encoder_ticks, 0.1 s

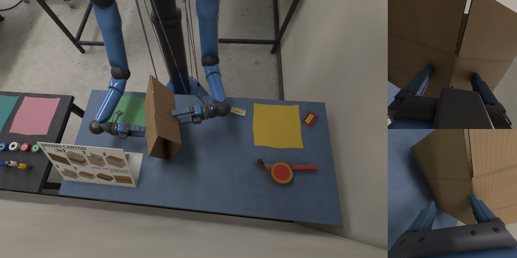R joints 20 19 75 70 -105 -2, 542 -169 136, 9 93 -34, 3 34 94, 78. L joints 4 12 92 89 -89 13, 528 27 253, 9 -100 -1, 0 -1 100, 94. Torso joints 701. Base. Camera 894 133 1067, -35 -3 -94, 7 100 -6
2278,2258,2896,2845,858,2021,78,2099,2184,3089,3062,1030,2199,94,701,0,0,2048

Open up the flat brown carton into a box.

2275,2256,2904,2844,856,2034,79,2097,2182,3092,3062,1033,2208,94,702,0,0,2048
